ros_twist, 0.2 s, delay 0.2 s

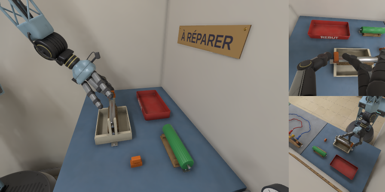R 691 93 137, 70 -4 -71, -2 -100 4, 33, tips 0 -29 176, 30 125 157, 0 27 178, -30 125 157. Camera 736 -490 405, 18 87 -46, 98 -20 2

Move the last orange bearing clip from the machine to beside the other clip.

twist: {linear: {x: -0.003, y: 0.004, z: -0.016}, angular: {x: -0.02, y: -0.02, z: 0.00}}
gripper: {position: 0.029}
thumb: {thumb_x: 0.000, thumb_y: 0.009, thumb_z: 0.000}
index: {index_x: 0.000, index_y: 0.000, index_z: 0.000}
middle: {middle_x: 0.000, middle_y: -0.017, middle_z: -0.004}
ring: {ring_x: 0.000, ring_y: 0.000, ring_z: 0.000}
